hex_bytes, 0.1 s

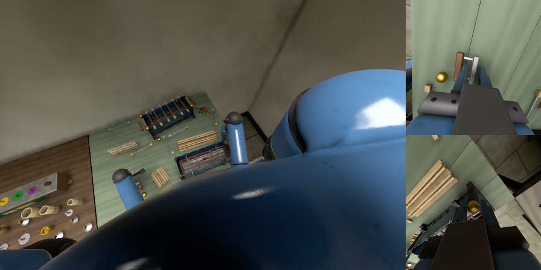R 152 785 355, 0 100 0, 99 0 -15, 36. L -434 893 80, -19 98 -10, -48 0 88, 27. Base. Camera 930, 0 90 43, 100 0 0

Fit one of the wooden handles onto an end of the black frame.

8008008008008008009147FA7FC83D800800800B57800800800
